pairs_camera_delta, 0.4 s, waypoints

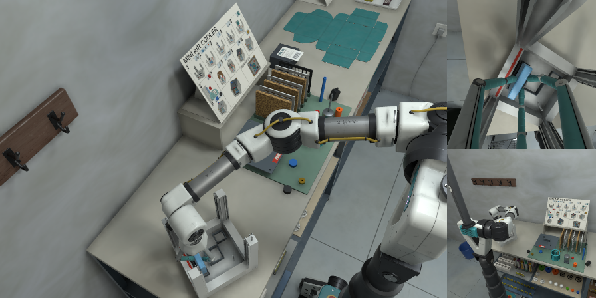R -84 347 1196, 2 52 86, 87 -43 24, 26, tips 0 -18 200, 17 10 200, -17 10 201. Base. Camera 1217, -7 -63 -78

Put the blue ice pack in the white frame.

position x=+3 y=+6 z=+5 grip=-15 thumb thumb_x=+0 thumb_y=+8 thumb_z=-2 index index_x=-3 index_y=-6 index_z=-1 middle middle_x=+2 middle_y=-5 middle_z=-1 | base forward=+0 left=+0 turn_left=+0.0
